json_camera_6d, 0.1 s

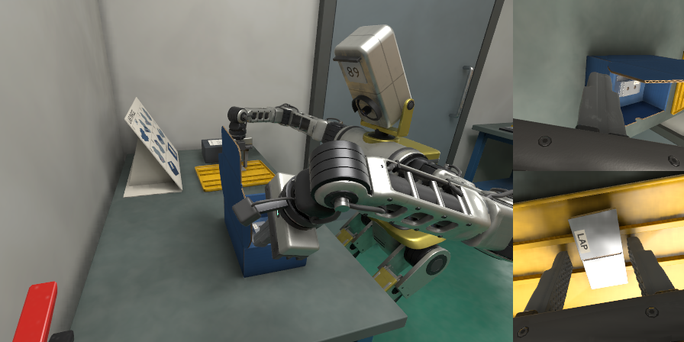R -78 -23 1190, -3 92 39, 92 -13 38, 56. L 9 113 477, -39 52 76, -8 -84 54, 0. Base. Camera 1269, 3 -92 -39
{"right": {"position": [-0.078, -0.023, 1.190], "rotation": [-0.399, -0.372, 0.838, 0.917, -0.135, 0.376], "gripper": 0.056}, "left": {"position": [0.009, 0.113, 0.477], "rotation": [-0.915, -0.150, -0.374, -0.082, -0.840, 0.537], "gripper": 0.000}, "base": [0.000, 0.000, 0.000]}

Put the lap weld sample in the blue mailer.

{"right": {"position": [-0.078, -0.023, 1.190], "rotation": [-0.399, -0.371, 0.839, 0.917, -0.134, 0.377], "gripper": 0.036}, "left": {"position": [0.009, 0.113, 0.477], "rotation": [-0.915, -0.150, -0.374, -0.082, -0.840, 0.537], "gripper": 0.000}, "base": [0.000, 0.000, 0.000]}
